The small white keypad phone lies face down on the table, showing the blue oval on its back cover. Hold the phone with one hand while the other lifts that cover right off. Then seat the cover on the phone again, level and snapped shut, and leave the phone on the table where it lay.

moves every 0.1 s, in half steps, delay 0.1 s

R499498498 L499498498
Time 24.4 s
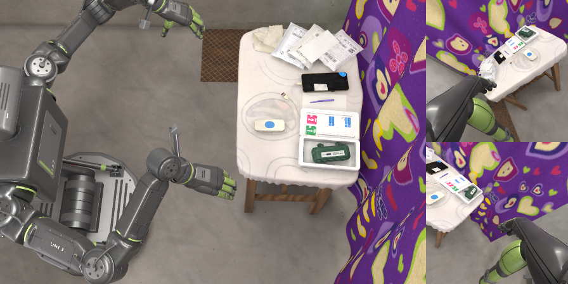C568 R487838353500600500600500495096t515488623i521606624m504606625r487607622l472604602e422821295 L464844480500600501400500503096t515512623i521394624m504394625r487393622l472396602e394848509

Lm500502500
Li498500500m500519499r500511501l500502501
L496496497i496500500m500544485r500542494l502524507
R496498497 Li495500500m501556462r502564467l506554496
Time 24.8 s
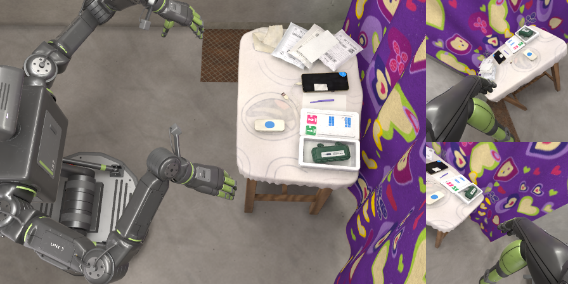C568 R487838353499600500600501495096t515488623i521606624m504606625r487607622l472604602e422821296 L464844480500600500400499503092t515512623i519394624m504415623r487408622l472401605e394848509

Lm502543456r503553448l507562468
Li498500500m502519468r502525453l504539454
Ll502513462
Lm501501494l500499484
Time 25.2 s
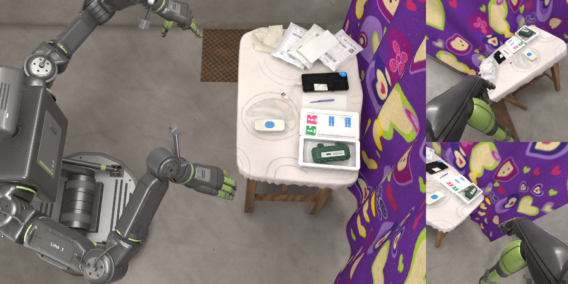C568 R487838353500600500600500495096t515488623i521606624m504606625r487607622l472604602e422821295 L464844480500600500400500503071t515512623i516395624m506456579r490460569l478461566e394848509

Lm500500495r500499497l501500495
Rm500498500 Lr500500498
Ri498500500m500481499r500489501l500498501 Ll501500498
Ri496500500m500456485r500458494l502476507
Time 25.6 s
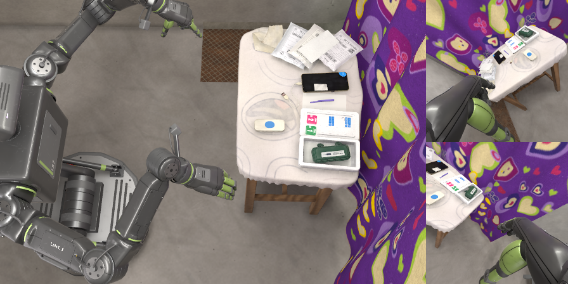C568 R487838353499600500600501495096t515488623i521606624m504602625r487605622l472604602e422821295 L464844480500600500400500503072t515512623i516395624m506456575r490460566l479461561e394848509

Ri495500500m502444462r502436467l506446496 Ll500500499
Rm502457456r503448447l507438468
Ri498500500m502481468r502476454l504461454
Rm501495486r501496475l502487462
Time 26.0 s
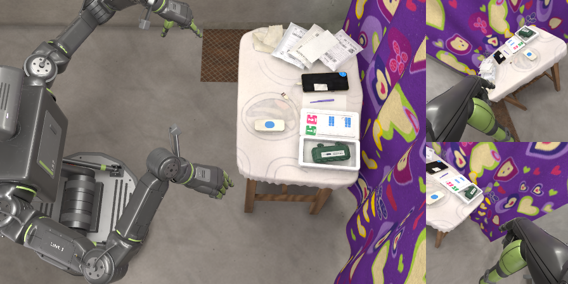C568 R487838353499600500600501495071t515488623i516604624m506544582r490540575l478538578e422821295 L464844480500600500400500503072t515512623i516395624m506456574r490460566l479461560e394848509

Rm500499493r500500493l500501484
Rt500501500i499499500m500500495r500500496l501500495 Lt500499500i500501500
R501500502502500499500t500511501i499489501l501500497 L507502492503504496500t500488501i499511501
R506504506506500499500t500512501r500500499 L520508479508512493500
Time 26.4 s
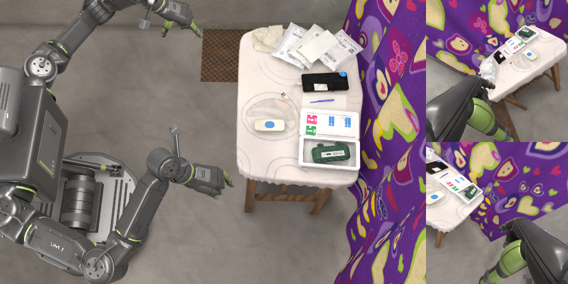C568 R487838353500600500600500495067t515491624i515602625m506544575r490540566l479539561e422821296 L465845479501600501400501505067t515509624i515398625m506456574r490460566l478461560e394849509

R511510508509502500500t500515501i500485501l500500499 L533514470510520490500t500485501i500515501
R515516510511502499500t500513500i500487500 L543516462513526486500t500497501i500504501
R515516514511502499500t500508501i501492501 L546520460513528486500t500482501i501518501m500500498r500499498l500500499
R513514515511502499500t501526498i502475498m500500497r500501498l500501498 L546520460513528486500t500495500i500504500m500501500r500499500l501500500
